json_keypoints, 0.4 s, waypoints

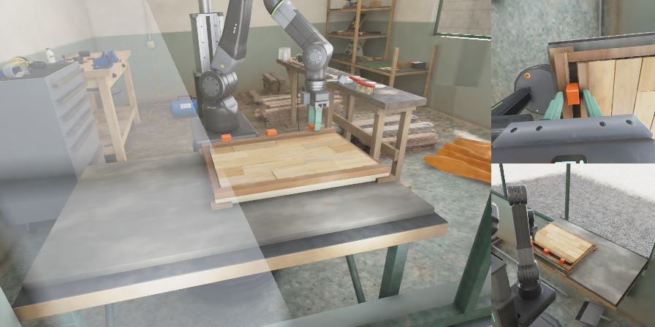R 357 273 872, 0 1 -100, 100 0 0, 39. Base. Camera 1297 -157 1226, -88 18 -43, 22 97 -5
{"arm": {"points": [357.1, 272.4, 991.6, 327.5, 273.2, 871.7, 386.3, 273.0, 871.6]}, "base": [0.0, 0.0, 0.000]}

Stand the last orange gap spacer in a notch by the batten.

{"arm": {"points": [356.9, 272.0, 1003.1, 327.3, 272.7, 883.1, 386.1, 272.6, 883.0]}, "base": [0.2, 0.0, 0.000]}
